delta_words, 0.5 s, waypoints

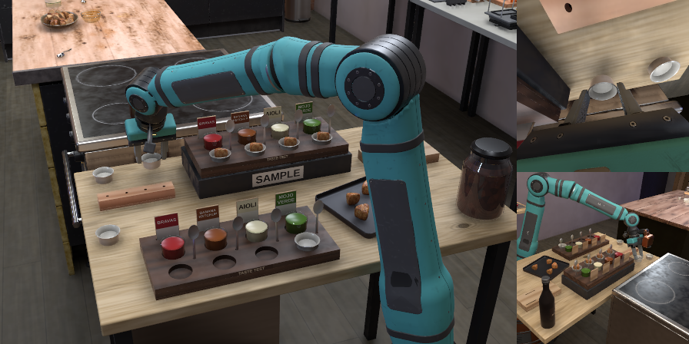R -265 722 1346, -13 91 38, -95 0 -33, 50. Camera 1587, 0 50 87, 100 0 0

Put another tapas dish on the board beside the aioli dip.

R right 114 up 75 near 151 cw 4 close 3
